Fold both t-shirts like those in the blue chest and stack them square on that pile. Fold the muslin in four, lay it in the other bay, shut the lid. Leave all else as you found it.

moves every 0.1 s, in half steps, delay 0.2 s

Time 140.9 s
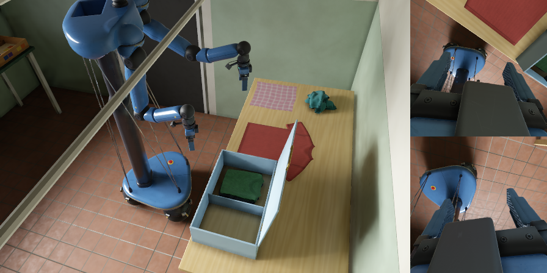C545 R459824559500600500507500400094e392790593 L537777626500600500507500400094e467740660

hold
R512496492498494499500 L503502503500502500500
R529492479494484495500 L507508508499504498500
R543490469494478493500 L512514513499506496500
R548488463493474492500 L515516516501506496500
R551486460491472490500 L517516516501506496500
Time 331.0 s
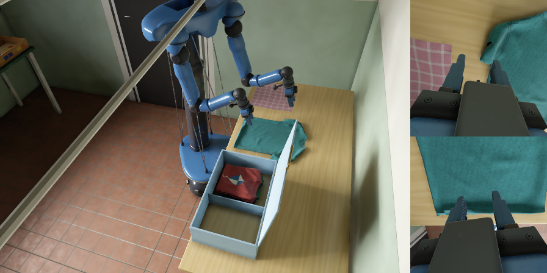C545 R550845621531595500475508404046e465825647 L620838652524597491465500406046e554822702

R517500501500492500500 L507500523500492500500 B494510479
R517500501500492500500 L506500521500492500500 B494509481
R515498502500492500500 L506500519500492500500 B495509481
R515498500500492500500 L506500519500494500500 B495508482
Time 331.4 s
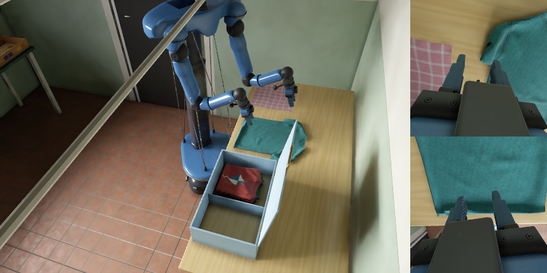C545 R550845621531595500474508404046e466824650 L620839652524597491466500406046e555822704

R515500500500492500500 L507500517500494500500 B495508482
R513500500500494500500 L507500517500494500500 B495507484
R513498500500494500500 L505498517500494500500 B496507485
R513498500500494500500 L505498515500494500500 B496507486
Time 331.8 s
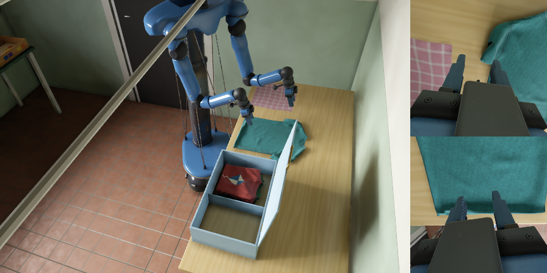C545 R550845621531595500475508404046e468824654 L620839652524597491465499406046e556823705

R511500501500494500500 L506498513500494500500 B496506486
R511500501 L505500511500494500500 B496506487
R509500502500496500500 L503500512 B497505489
R507500502500496500500 L503500510500496500500 B497505491
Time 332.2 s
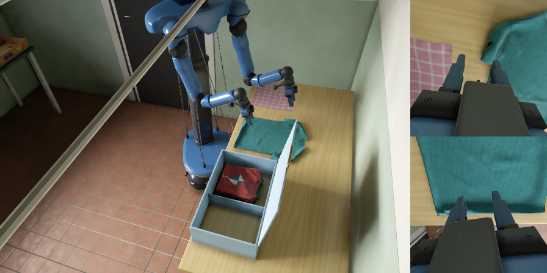C545 R550845621531595500475508404046e469823656 L620839653524597491465499406046e557823706

R506500500500496500500 L503500510500496500500 B498504492
R506500500 L502500508502496499500 B498503492
R504500501500498500500 L502500506 B498503493
R502498499 L501498504500498500500 B498502495
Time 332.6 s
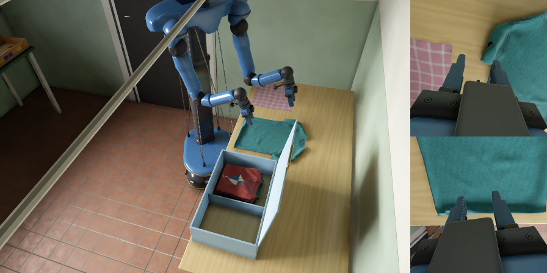C545 R550845621531595500475508404046e470822658 L621839653524597491466499406046e558823706

R502498499500498500500 L502498506 B499502496
hold
R502500499
hold
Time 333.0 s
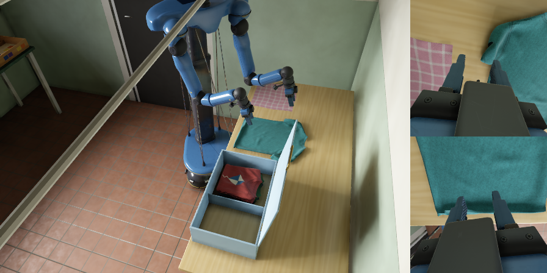C545 R550845621531595500474508404046e470822659 L621838653524597491466500406046e558823707

hold
hold
hold
R501506518499502502500 L507510490501500502500
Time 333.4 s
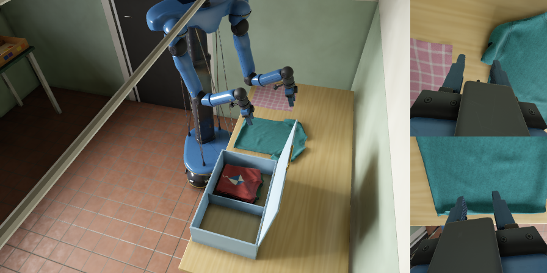C545 R550845621531595500475508404046e470822659 L621839653524597491465500406046e558823707

R504512536497504505496 L516520477501500504500
R507516544498504507500 L518524470500500506500
R507520546498504509493 L518528470500500506497
R506522550498506509500 L518532470502500506500
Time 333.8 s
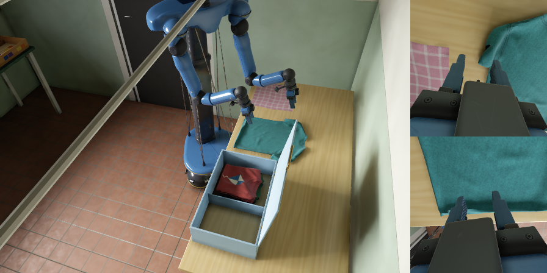C545 R551847626528596498473506404046e470822661 L623842649522597491465499406046e560822705

R508524554498506509496 L518534470500500506500
R508528554498506509500 L515536475500502506500
R509528553498506509500 L515538479500502508500
R509530553498504509500 L511540480500500508500
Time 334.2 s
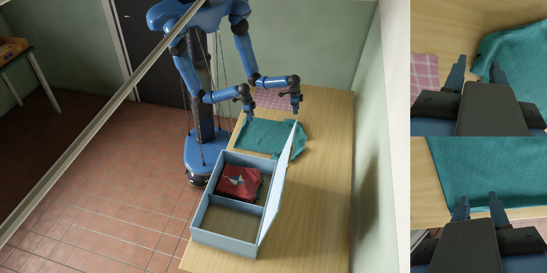C545 R553852637521598496468503405036e470823665 L627849642517598492465498406043e564820701

R509530553499504511500 L508540485500500506496
R511532557500502515500 L503540491502500506500
R511532557502500514497 L501540496502500506500
R507532546502500514500 L499540498
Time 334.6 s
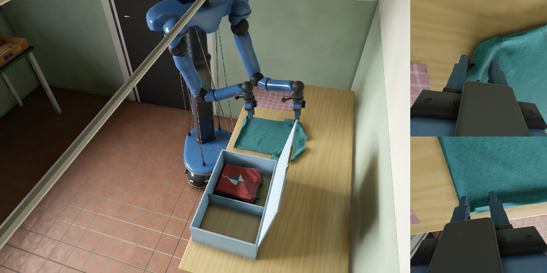C545 R555859649513599494465499406036e472823669 L629858639511599493465497406039e567818698

R503534532502500514500 L500540500
R501538516 L500538500
R499538504 L500532500
R498522501 L500518500
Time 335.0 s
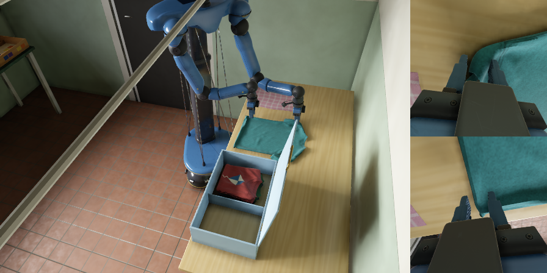C545 R557867658502600495465496406033e477821671 L629867638509599494465497406039e568818698

R499506498500500500495 L498504501500500500494
L498504499
R499502496500500500494 L499504496500500500487
R498502494 L498502494
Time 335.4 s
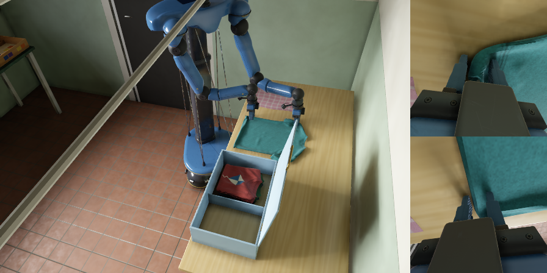C545 R556871659502600495465496406028e477821671 L629870638509599493465497406039e567818698

R498502494502500499494 L498504494500500500492
R498502494 L498504494
R498502494500500500494 L499504496502500499494
R498502492 L498504494
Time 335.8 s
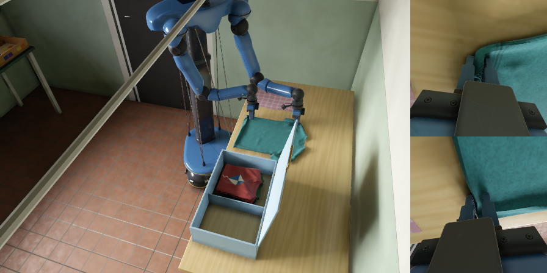C545 R556871658502600496465497406016e476821671 L629870637509599493465496406018e567818698

R498502494501500502497 L496504495500500500496
R496502495 L496504493
R496502495500500500495 L496504495500500500495
R498502494 L496504495
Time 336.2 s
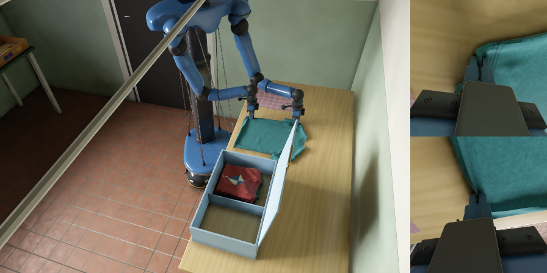C545 R556871657502600496465496406005e476821670 L628870636509599493465496406007e568818697

R498502494 L498504494
L499504496
hold
hold
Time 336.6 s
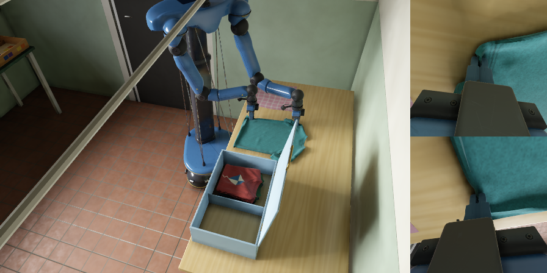C545 R556871656502600495465496406003e476821670 L628870635509599493465496406004e568818696

R498494499507500496500 L498486499503500497500
R497484497512500490500 L496470495504500493500
R496478495515500487500 L497460490503500491500
R496476495517500487500 L494458487503500491500
R495478491517498487500 L493462483505498490500
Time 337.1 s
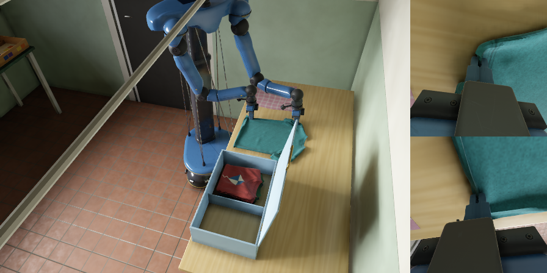C545 R555869655506600500465502406003e474822669 L628867634512599494465499406004e567818696

R497478488517498489500 L492466479508498491500
R497478482520500490500 L491468469508500491500
R493478477521500492500 L487470462509500489500
R490480472521498492500 L483476455511498488500
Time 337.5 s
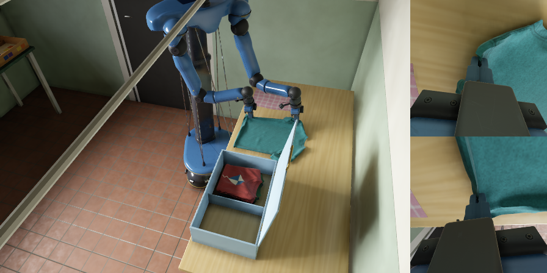C545 R555864653515598513467517407003e470823667 L626859630519598498466505406004e566817693

R487482470519498492500 L482482453511498488500
R487488469519498492500 L482490453511500488500
R489494470519498494500 L483500455512500490500
R489504470519500494500 L485512456512500490500
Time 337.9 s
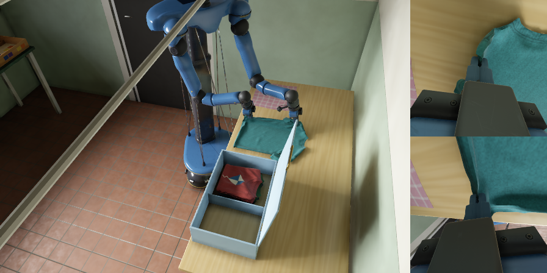C545 R552860648521594528469533411003e469823664 L623854621527596506468515407004e566813684

R490510472519500494500 L486520458512498490500
R490514474520498496500 L487522462512498490500
R491516476518498497500 L487522464512498490500
R491518478516498497500 L488524468512500492500
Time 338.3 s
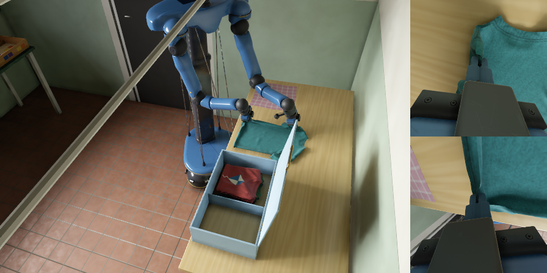C545 R550860640526586543472549418003e469822658 L619856610535592516470528409004e564805672

R494518481516498497500 L490526474511500495500
R495518485514500498500 L491528478509498495500
R495518489512500499500 L492526481509498495500
R496510495508500498500 L495514491
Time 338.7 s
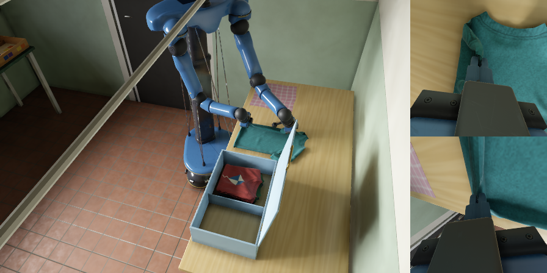C545 R548864636527580553474559424003e470821654 L617861604540589524473536411004e564798664

L498504499502500499500
R501500502
hold
hold
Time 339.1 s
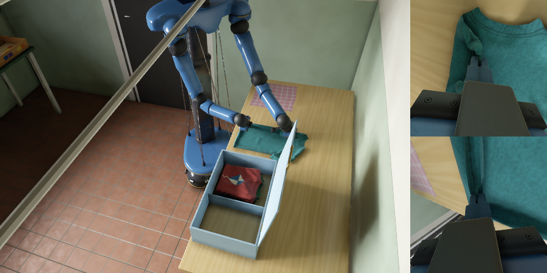C545 R547866634528576558475564428003e471820652 L615865601541587528474541412004e565790657

hold
R497498497500498500510 L499498496500500500510
R496496493500498500514 L496496495500500500512
R498496492 L496496493
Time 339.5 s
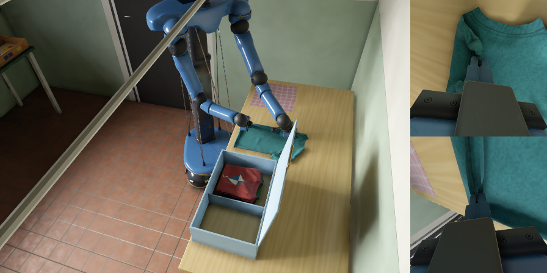C545 R548866634528577558475564427003e471820652 L616865602541587528474541412004e565790657

R498496492500500500522 L496496493500500500521
R498496492 L498496492
R498496492500500500519 L498496492500500500511
R496496493 L496496493
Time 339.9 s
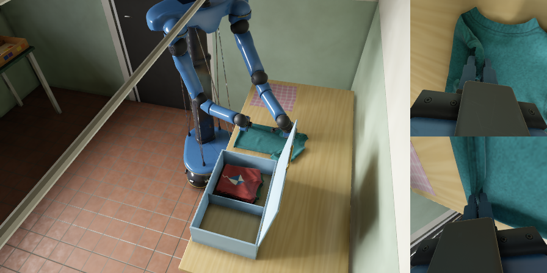C545 R547866633527577558475564427014e471820652 L615864600541587528474541412022e565788655

R496496493 L496498493
hold
R499494496499502498500 L499494496500500500503
R497478484492504494500 L493476490
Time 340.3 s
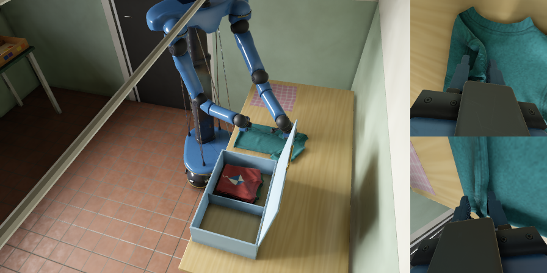C545 R546865631527577558475564427033e471820651 L614864598541587528474541412033e565783652

R493462471483506491505 L488456481
R493458471478508488500 L487452483498500501500
R494464479474508491500 L491456490497500503503
R499470490471504500500 L499466496490500507500
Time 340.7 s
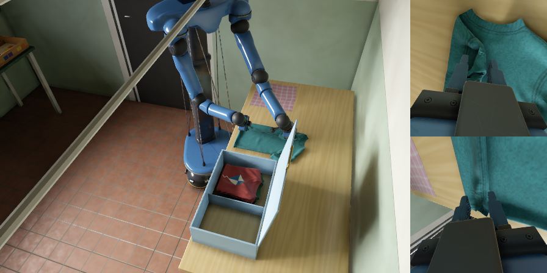C545 R546860627532579552476560424033e469821652 L613859596541587528474541412036e564783651

R502474499469504509506 L507472502481502512500
R502476508466504512500 L514478513477504515500
R505478515466504512500 L520478519477504513500
R507480525466504512500 L526480526477502513500
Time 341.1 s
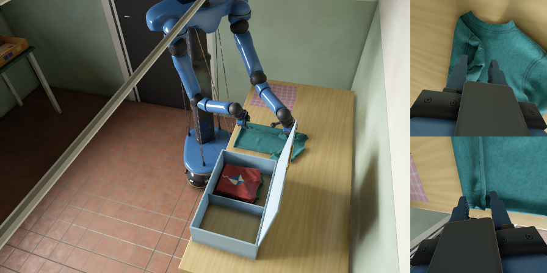C545 R545853624534590529472539412039e466823657 L612850595535592518471529409039e565795661

R509484531466504512500 L530484533479502513500
R509486539468504512500 L538488539479502513500
R514490548472504510500 L543492546481502512500
R518494553474502510500 L544494550483502511500
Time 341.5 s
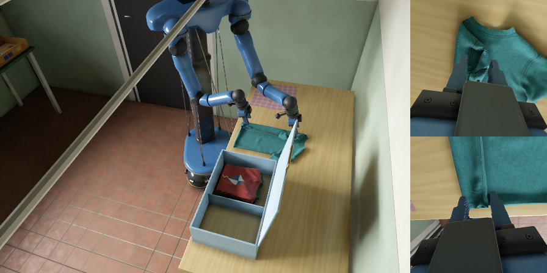C545 R547849629526596507467515407039e467823662 L618846600527596503467512406039e567802669

R515496552477502507500 L541496546484502509500
R509498531487502504500 L525498528491502505500
R503500510 L507500510
hold
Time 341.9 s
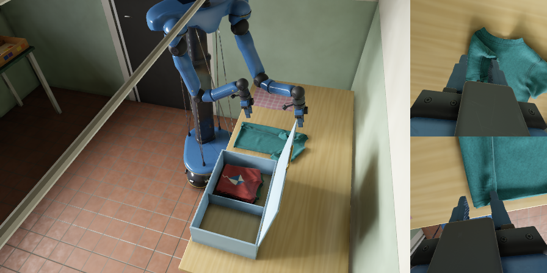C545 R550847640519597486464493407039e469824668 L627845610519598489465496406039e572808680

hold
L499500498
hold
hold
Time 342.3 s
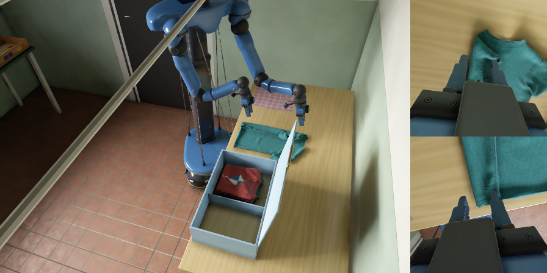C545 R550848641518597484464492407039e469824669 L628845611518598488464495407039e572809681

hold
R500500500
hold
hold
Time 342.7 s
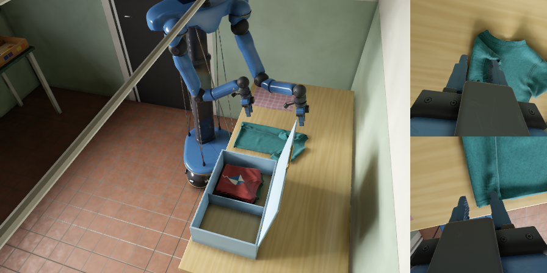C545 R550848642518597484464492407039e469824669 L628845611518598488464495407039e572808681

hold
R502514499501500504500 L500516500
R502530499505500509500 L501534498
R501540498507500510500 L501544498
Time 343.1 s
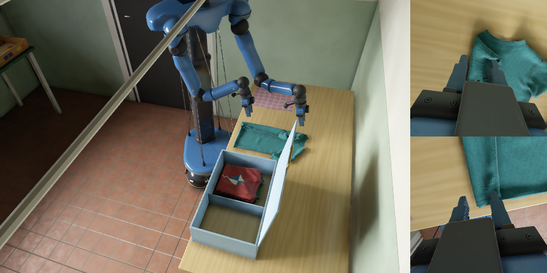C545 R550848641518597484464492407039e469824669 L628845611518598488464495407039e572808681

R501544498507500510500 L501546498
R502546499506500513500 L499550498
R500546500506500513500 L499550498
R500546500507500510500 L500550500
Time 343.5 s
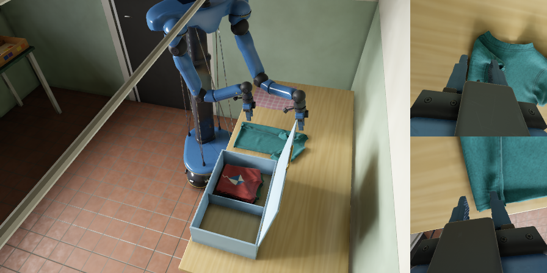C545 R551857641510599489465493407039e471823668 L629855610518598488464495407039e572809682

R498544501507500508500 L500548500
R498540501504500505500 L500544500
R500532500 L500536500
R500518500 L500518500
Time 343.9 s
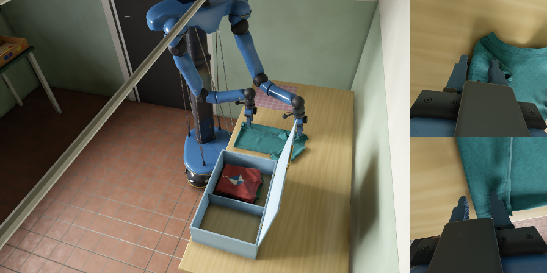C545 R551869641502600494465495406039e474822666 L629868610518598488464495407039e571810682

L498504501
hold
R500504500
hold
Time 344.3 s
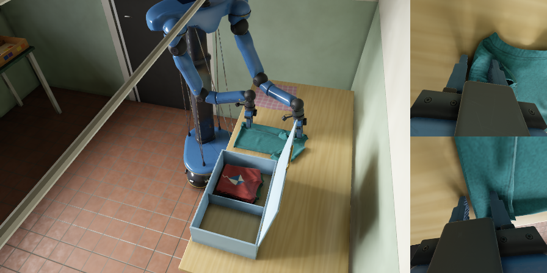C545 R551870641502600494465495406039e474822666 L628870610518598487464495407039e571810682

R498504501500500500494 L500504500501500502495
hold
hold
L501504502502500499500
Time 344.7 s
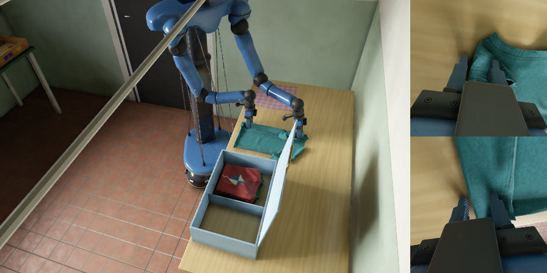C545 R551870641502600493465494406039e474822667 L628870610517598487465494407038e571810682

hold
R501504502
R501504502502500499492 L501504502502500499493
R501504502502500499493
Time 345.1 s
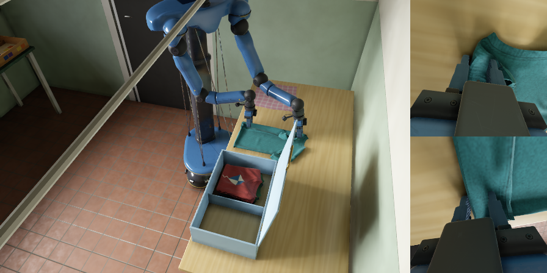C545 R551870641502600493465494406034e474822667 L628870610518598487464494407034e571810682

hold
hold
R499504502502500501494 L501506502500500500492
hold
R500504500500500500492
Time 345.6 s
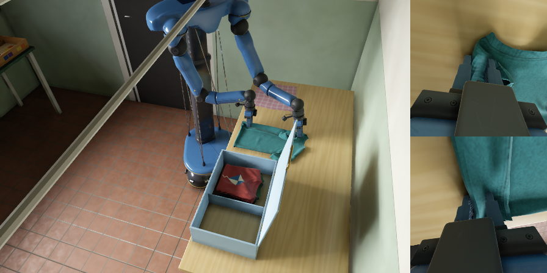C545 R551870641502600493465494406026e474822666 L628870610518598488464495407027e571810682

hold
hold
R501506502502500499493 L501506502502500501493
hold
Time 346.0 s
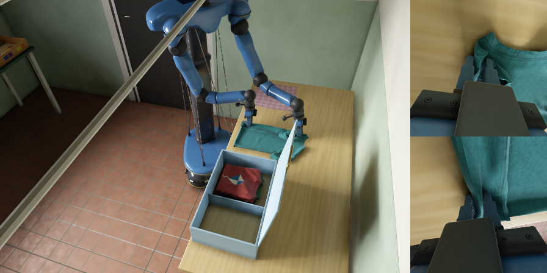C545 R551870641501600493465494407019e474822666 L628870610518597487464494407020e571810682

hold
hold
R500506500500500500495 L501506502502500499495
hold
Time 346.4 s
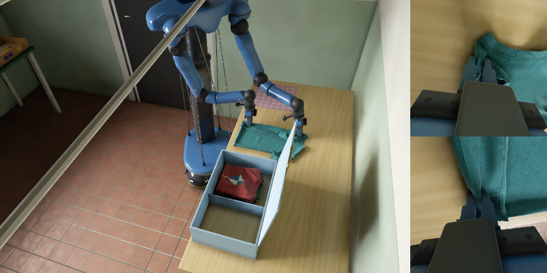C545 R551870641502600494465495407013e474822666 L628870610518598487464494407013e571810682

R499506502
hold
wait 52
R501492502503500497500 L501492502499500498500
R501478502502500491500 L501478502
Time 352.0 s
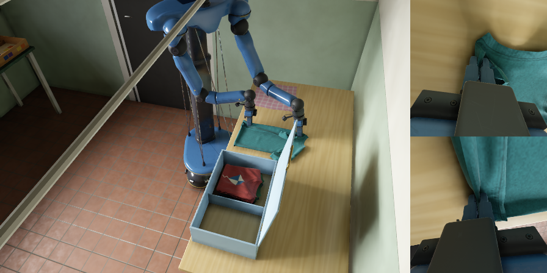C545 R551870641502600493465494407008e474822667 L628870610518598488464495407008e571810682

R498466501501500489495 L501466502497500497495
R498460501502498487500 L499460502496500495500
R498458501502498485500 L499458502496500495500
R501456502502500485500 L500456500496500495500
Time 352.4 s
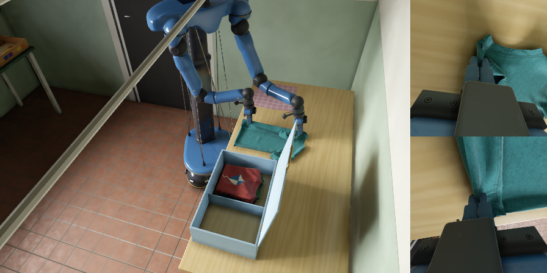C545 R551865641508600495465498406007e471823667 L629864610520597486464494407007e570811683

R501456502500500487500 L500454500496500495500
R500454500500500487500 L500454500496500493500
R500452500500500487500 L501454502496500493500
R500452500500500487500 L501454504496500493500
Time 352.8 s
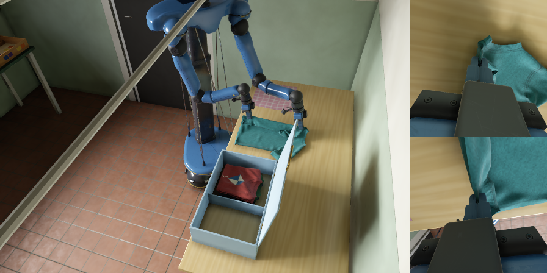C545 R551855641519598495466502406004e468824667 L629854610524596483464493407004e569812684

R499454502501500489500 L501454502496500493500
R499456502501500489500 L501456502496500495500
R500458500501500489500 L502458501494500495500
R500462500501500489500 L502462501494500495500
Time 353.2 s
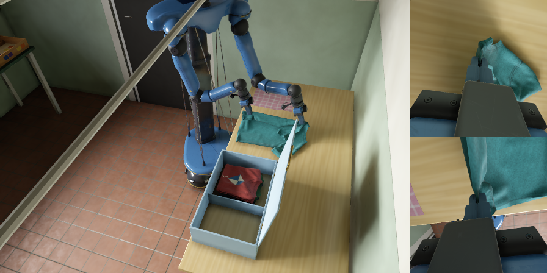C545 R551844642528596496466506406004e467824667 L629844611529594480463491407004e568813685

R501464502501500489500 L501466502496500495500
R500468500502500491500 L501468502496500495500
R500482500 L501480502
R500494500
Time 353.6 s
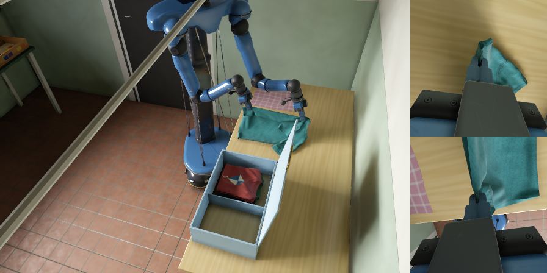C545 R551836642536593496467509406004e466824667 L629836611532592477463490408004e568813685

hold
hold
hold
hold
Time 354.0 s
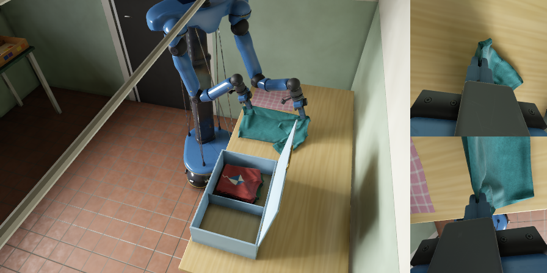C545 R551835641537593497467510406004e467824667 L629834611533591476463489408004e568813685

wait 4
R494498485501498498500 L493498483499500498500
R487496469505498496500 L488496466496500495500
R482496459508498498500 L484496459496500493500
R481496456508500498500 L484496459496500495500
